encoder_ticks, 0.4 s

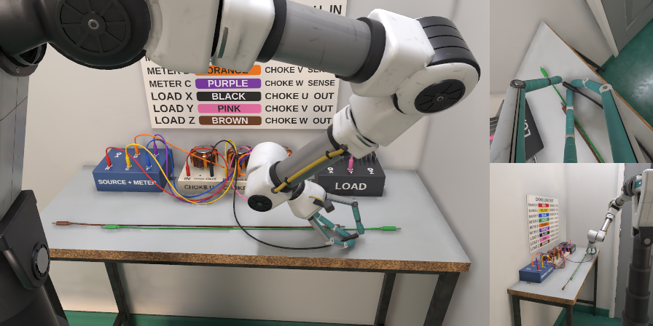R joints 15 79 -76 115 20 -84 -23, 259 -612 16, -3 -67 -74, 3 74 -67, 20, tips 0 -29 199, 7 2 202, -12 3 201. Torso joints 543. Base. Camera -383 -293 616, 86 -10 -50, -14 -99 -3
2216,2944,1179,3359,2277,1091,1791,20,0,-29,199,7,2,202,-12,3,201,543,0,0,2048

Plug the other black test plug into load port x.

2215,2885,1165,3329,2225,986,1810,24,0,-29,199,15,13,198,1,9,195,543,0,0,2048
